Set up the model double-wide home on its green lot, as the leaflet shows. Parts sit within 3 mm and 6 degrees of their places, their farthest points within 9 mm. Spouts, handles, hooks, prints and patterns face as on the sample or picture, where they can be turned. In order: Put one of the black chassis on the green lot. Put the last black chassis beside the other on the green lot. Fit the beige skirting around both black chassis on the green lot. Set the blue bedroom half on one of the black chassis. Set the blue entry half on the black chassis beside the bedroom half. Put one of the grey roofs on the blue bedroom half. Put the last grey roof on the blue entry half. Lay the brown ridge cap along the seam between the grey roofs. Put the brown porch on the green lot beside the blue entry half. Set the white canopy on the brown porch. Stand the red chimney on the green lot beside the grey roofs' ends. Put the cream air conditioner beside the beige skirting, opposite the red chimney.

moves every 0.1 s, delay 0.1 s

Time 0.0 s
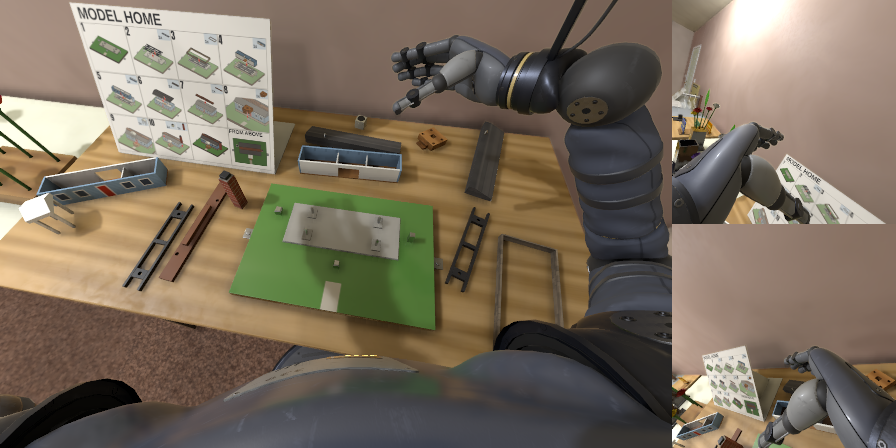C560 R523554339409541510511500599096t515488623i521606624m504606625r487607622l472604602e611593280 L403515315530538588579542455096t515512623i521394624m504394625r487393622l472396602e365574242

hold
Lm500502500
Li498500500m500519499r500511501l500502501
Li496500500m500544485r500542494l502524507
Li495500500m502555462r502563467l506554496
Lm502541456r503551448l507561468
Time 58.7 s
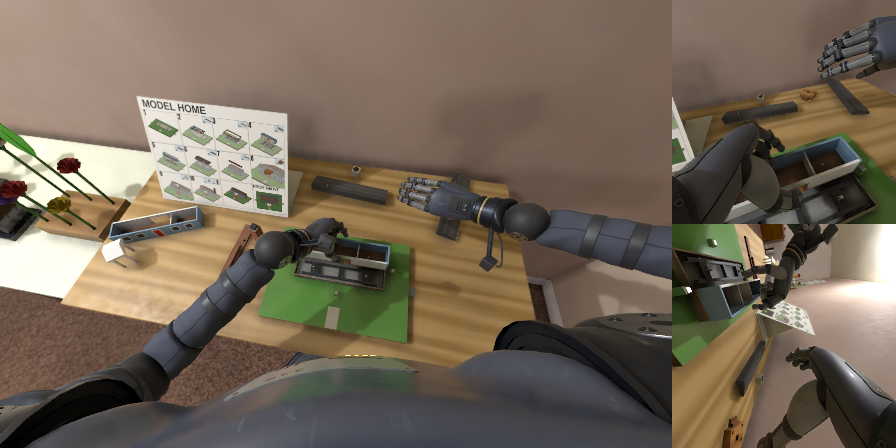C560 R555632341486569572403475506096t515483620i521610621m504612622r487612619l472609599e633562259 L503648317553584491483500402040t515491624i515416626m506456574r490460566l479461560e416625243

L500477500
L500481500
L500489500
L500495500
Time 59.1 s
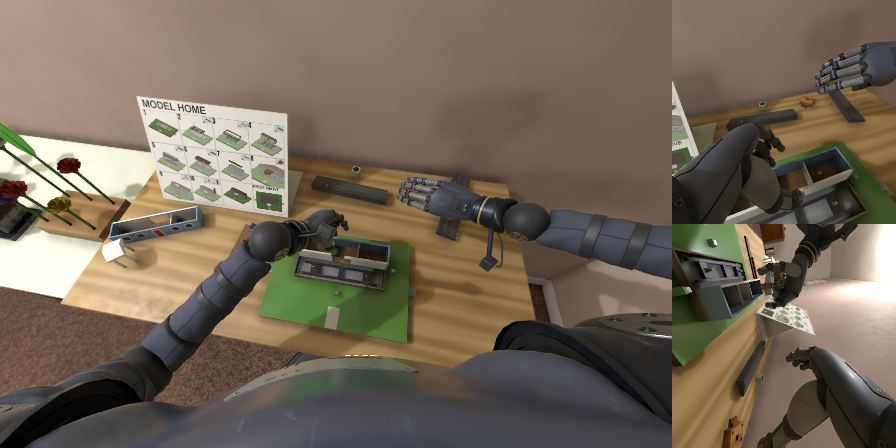C560 R555632341486569572403475506096t515483620i521610621m504612622r487612619l472609599e633562259 L503639317553584491483500402040t515491624i515415626m506456574r490460566l479461560e416625246

hold
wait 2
Li501499500m500500501
Lt500505501i502494501m500499512
Lt500512500i505486500m499487533
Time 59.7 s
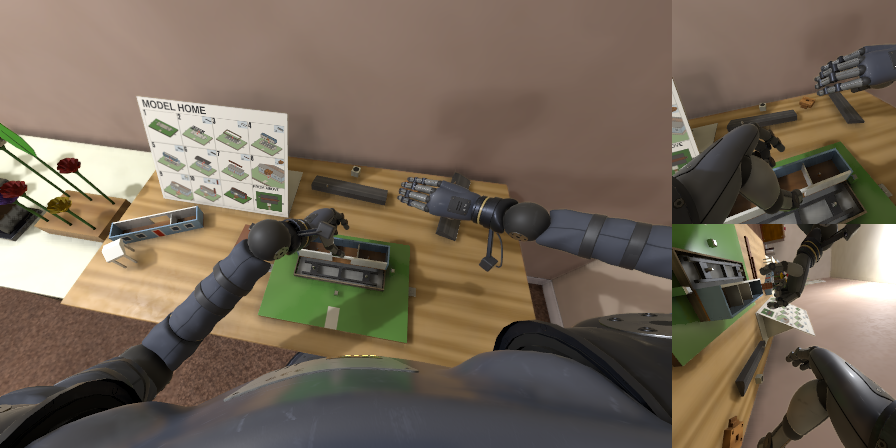C560 R555632341486569572403475506096t515483620i521610621m504612622r487612619l472609599e633562259 L503638317553584491483500402041t515491624i515415626m506457575r490460566l479461560e416625246

Lt500518499i506485499m499456546
Lt501516498i506486498m501443537
Li504492498m502452516
Lm501476502
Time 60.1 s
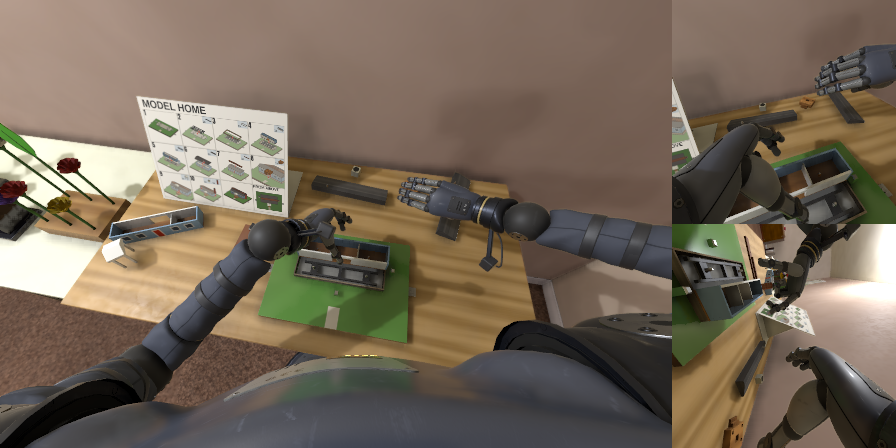C560 R555632341486569572403475506096t515483620i521610621m504612622r487612619l472609599e633562259 L503638317553584491483500402093t515511624i522396625m506409626r490460566l479461560e416625246

Lt500501500i501499500m500491499
hold
L495499501501499501500t500492501i500513501m500509500
L486498502501498503500t500487501i500515501m500512500
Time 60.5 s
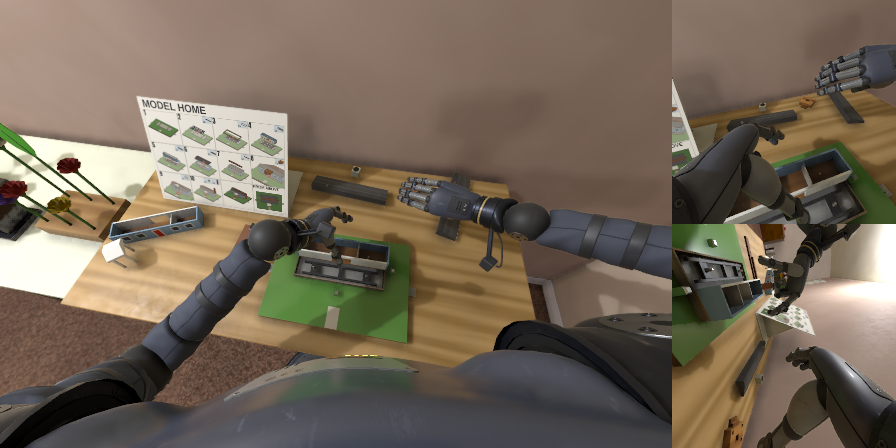C560 R555632341486569572403475506096t515483620i521610621m504612622r487612619l472609599e633562259 L503638318553584491483500402096t515512623i523395624m506394625r490460566l479461560e416625246

L474497503501497505500t500485501i500512500m500512500
L462495505502496506500i500511500m500512500e475490498
L453495506502495508500i500512500m500512500
L449495507502495509500t500497498i500512500m500512500
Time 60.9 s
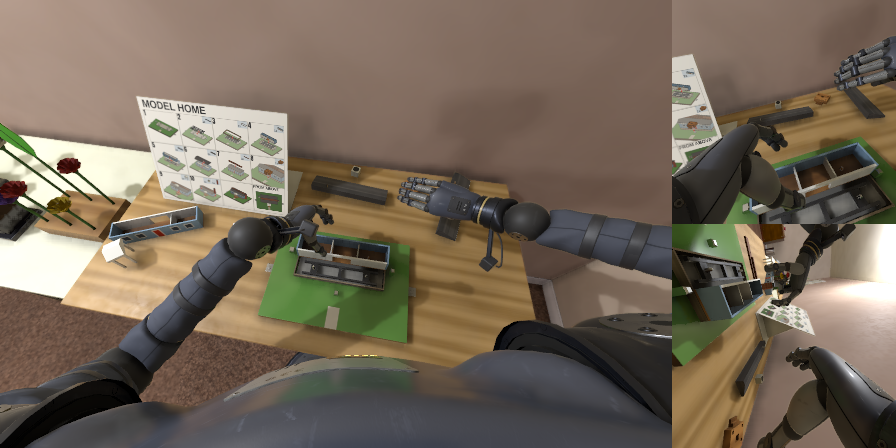C560 R555632341486569571403475506096t515483620i521610621m504612622r487612619l472609599e633562259 L489637320546589496488501401068t515496625i523414626m506411625r490460566l479461560e409622245

L449495507502495509500t500490500i500511500m500512500
L449496507502494509500t500488500i500512500m500512500
L449497507502494510500t500488500i500512500m500512500
L448498507501495510500t500490500i500505500m500512500
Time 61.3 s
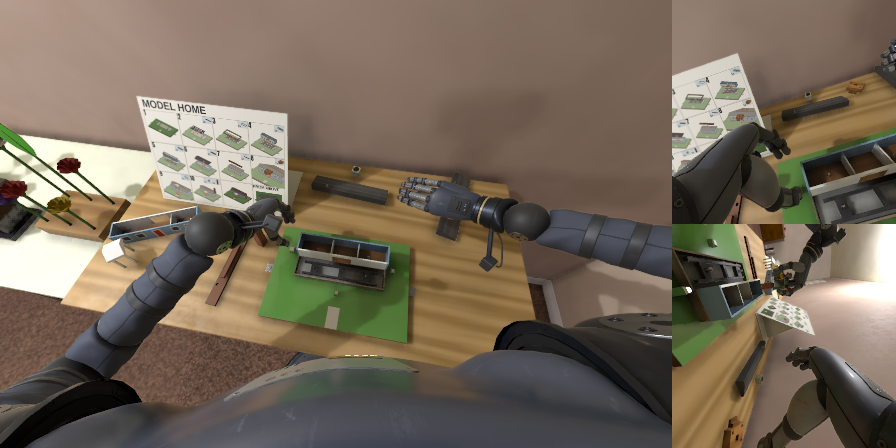C560 R555632341486568572403475505096t515483620i521610621m504612622r487612619l472609599e633562259 L466635323533594502496504400043t515486625i523429626m506426625r490460566l479461560e396616242

L448499507501495509500t500490500i500505500m500505500
L449501507501495509500t500490500i500504500m500505500
L449503507501495510500t500499500i500502500
L449506507501495510500t500494499i500506499m500506499r500500499l500500499e479480489
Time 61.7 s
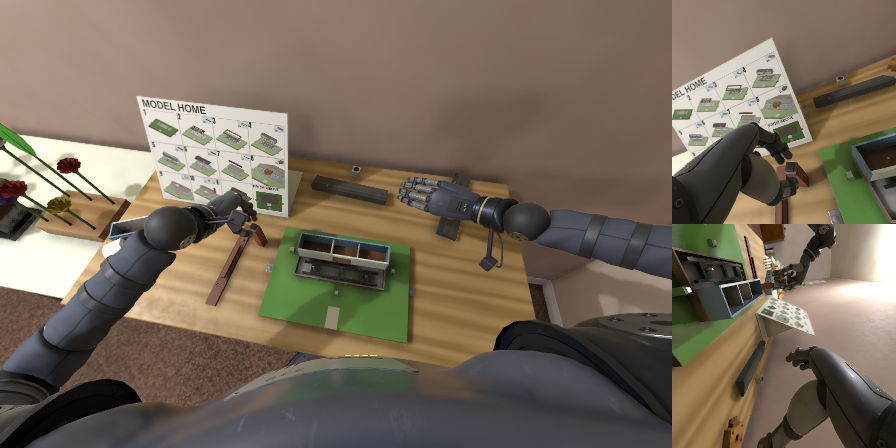C560 R555631341486568572403475505096t515483620i521610621m504612622r487612619l472609599e633562259 L443635326519598506503505400024t515474625i523436626m506435626r490460566l479461560e385607238

L449508507501494510500t500498500i500501500m500501500r500500501l501500500e482482489
L449510507501494510500t500492498i500504499m500503499r500500499l500500499e486484490
L450511507501495510500t499498500i500498500m500498500r500500501l501500500
L450512507501495510500
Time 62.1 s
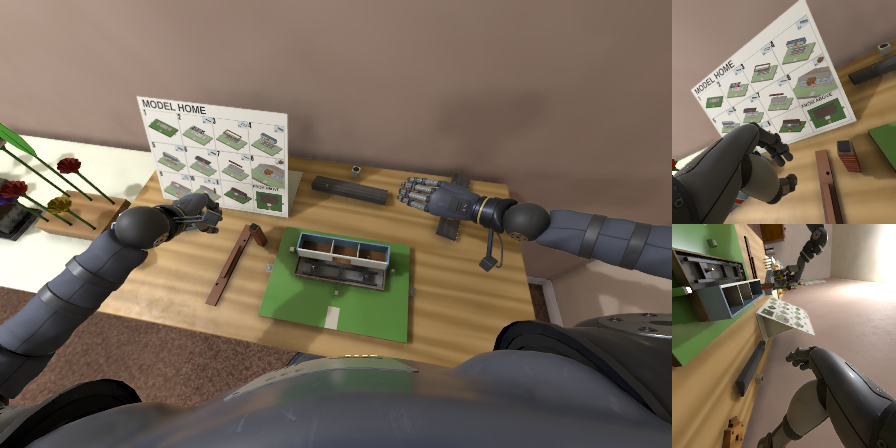C560 R555632341486569572403475506096t515483620i521610621m504612622r487612619l472609599e633562259 L419639330504600508511508401015t515470624i523439625m506439625r490460565l479461559e377600233

L450512507501494510500t500501501
L451513507501494510500
L450513506500495510500
L450513506500495510500
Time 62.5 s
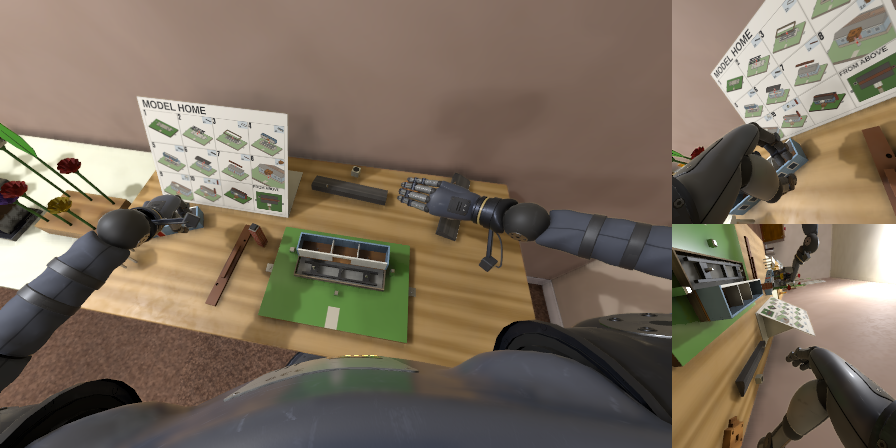C560 R555632341486569572403475506096t515483620i521610621m504612622r487612619l472609599e633562259 L396645333488599509518511402018t515470624i523437625m506437625r490460566l479461559e374595231

L451512507500494510500
L453512507500495509500
L462510506500496507500
L473507504500497506500
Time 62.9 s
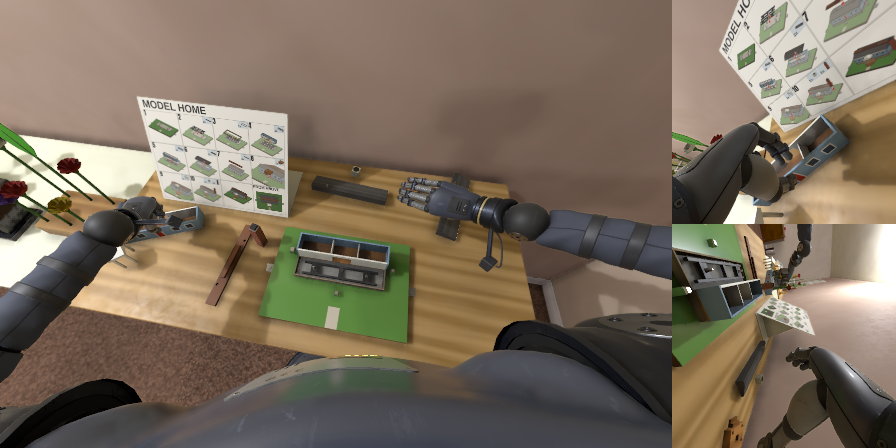C560 R555632341486569572403475506096t515483620i521610621m504612622r487612619l472609599e633562259 L374651336474596507523513404018t515470624i523437625m506437625r490460566l479461559e374594231

L485504502
L495501500500499501500
L499500500
hold
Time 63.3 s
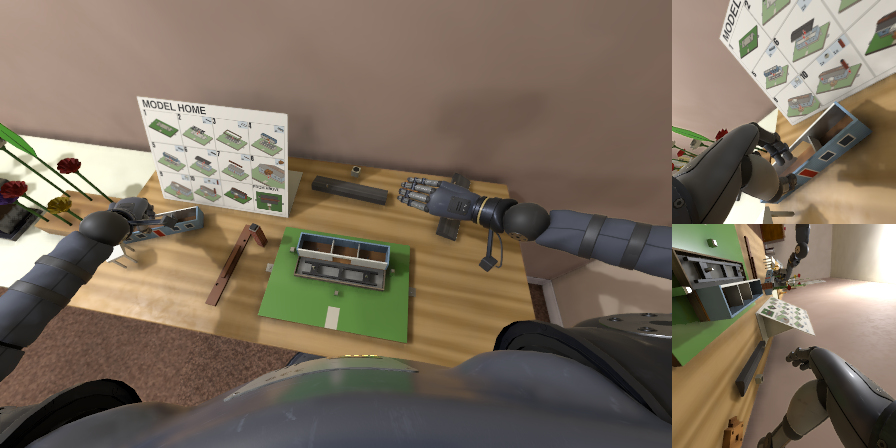C560 R555632341486569572403475506096t515483620i521610621m504612622r487612619l472609599e633562259 L368652337470595506525514404018t515470624i523437625m506437625r490460566l479461559e374595232

hold
hold
L501508500
L501516500500501500500
L501517500e503505502
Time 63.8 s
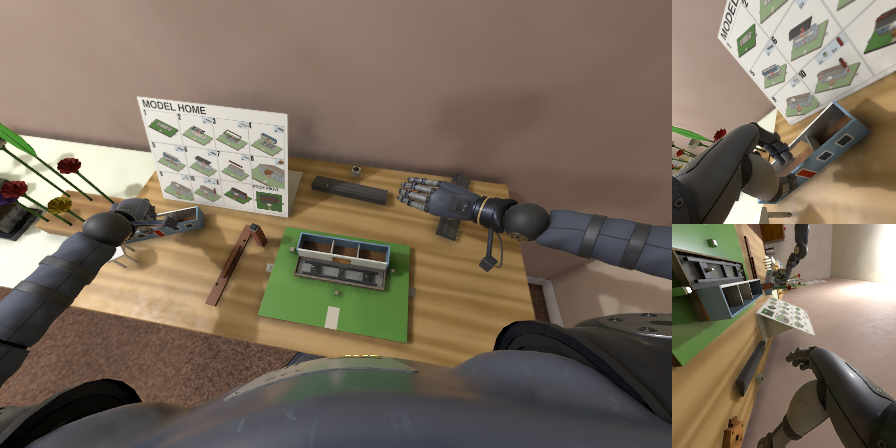C560 R555632341486568572403475506096t515483620i521610621m504612622r487612619l472609599e633562259 L369655337470595506525514404018t515470624i523437625m506437625r490460566l479461559e374596232

L501513500
L500508500
hold
hold
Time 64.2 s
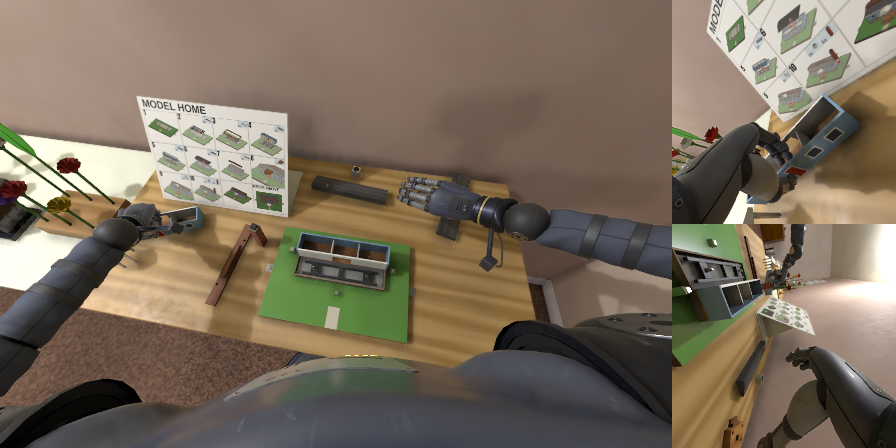C560 R555631341486569571403475506096t515483620i521610621m504612622r487612619l472609599e633562259 L369659337470595506525514404018t515470624i523437625m506437625r490460566l479461559e376598233

Lt500495500i500503500m500504500
Li500504500
Lt500495500i500504500m500505500
Lt500495500i500504500m500505500
Lt500496500i500504500m500505500
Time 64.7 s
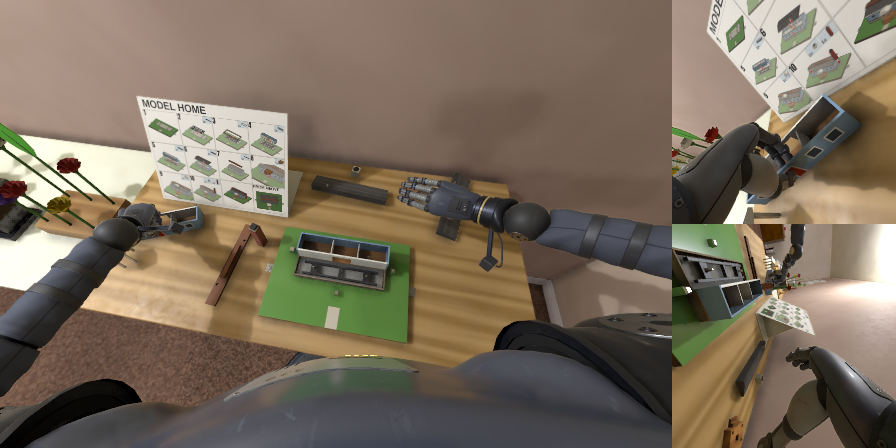C560 R555631341486569572403475506096t515483620i521610621m504612622r487612619l472609599e633562259 L369659337470595506524514404010t515465624i523440625m506441625r490460566l479461559e376598233

Lt500495500i500504500m500505500
Lt500495500i500505500m500505500
Lt499500500i500505500m500500499
Lt500498499m500502499
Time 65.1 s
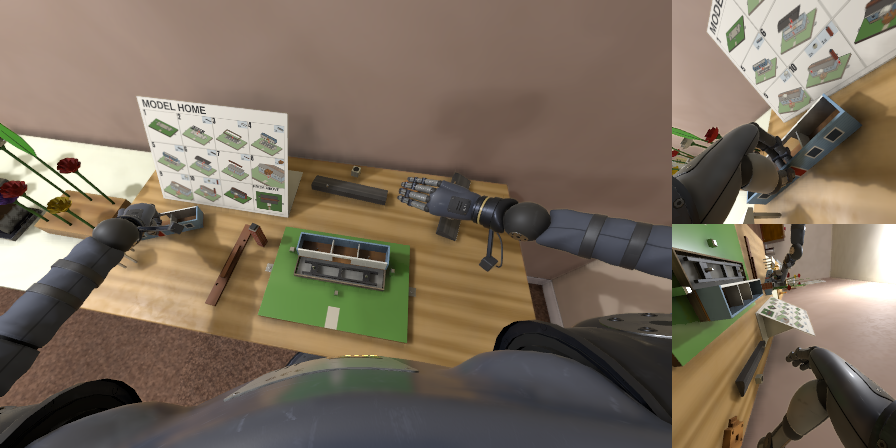C560 R555631341486569572403475506096t515483620i521610621m504612622r487612619l472609599e633562259 L369659337470595506524514404002t515462625i524445625m506445626r490460566l479461559e376598233

Lt501490497i499502499m500505498r500500499l500500499
Lt502482494i499505497m499508497r500500497l500500498
Lt502478491i498507496m499510495l500500497
Lt502480492i498508496r500500497
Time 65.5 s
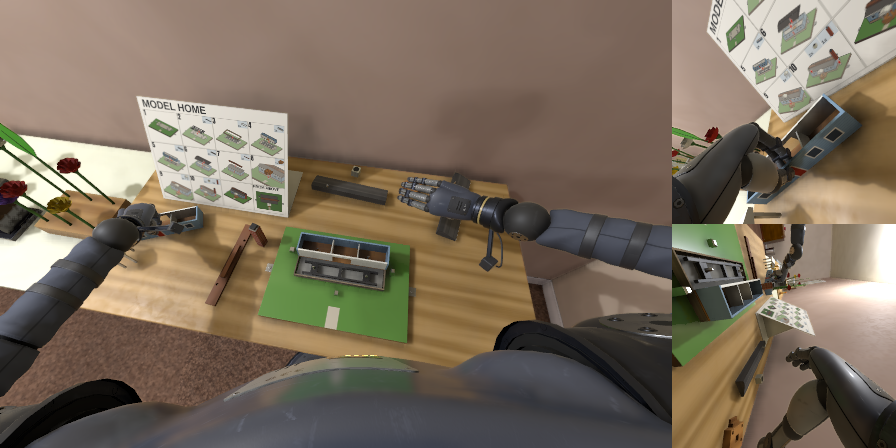C560 R555631341486569572403475506096t515483620i521610621m504612622r487612619l472609599e633562259 L369659337470595506525514404000t515460625i524446625m506446626r490460564l479461558e376598233

Lr500500497l501500497
Li498509497r500500497
Lr500500497l501499498
Lr500500497l500500498
L500498500
